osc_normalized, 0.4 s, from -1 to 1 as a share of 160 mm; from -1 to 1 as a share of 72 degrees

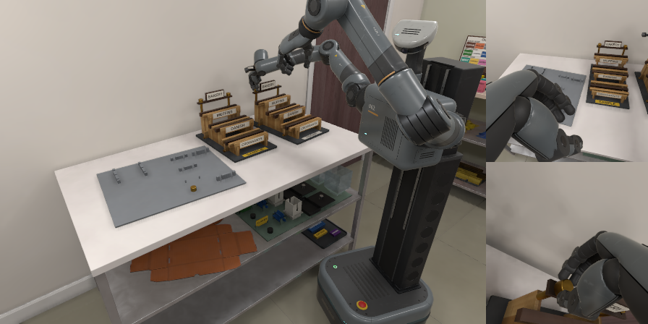R 345 -828 217, -15 -5 -99, 8 -100 4, 14, tips 14 34 122, 25 63 123, 6 67 124, -14 43 56. L 467 -3 522, -40 -34 -85, -76 64 10, 29, tips 17 -24 123, 26 -70 125, 6 -70 124, -15 -70 121. Base. Camera 886 898 728, -22 -85 -48, -96 27 -3

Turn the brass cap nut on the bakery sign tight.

[-0.002, -0.004, -0.001, -0.003, -0.001, -0.172, 1.00, 0.012, 0.005, -0.007, 0.000, 0.000, 0.000, 0.000, 0.000, 0.000, 0.000, 0.000, 0.000, 0.000, 0.000, 0.000, 0.000, 0.000, 0.000, 0.39, 0.000, 0.000, 0.000, 0.000, 0.000, 0.000, 0.000, 0.000, 0.000, 0.000, 0.000, 0.000, 0.000, 0.000, 0.000]
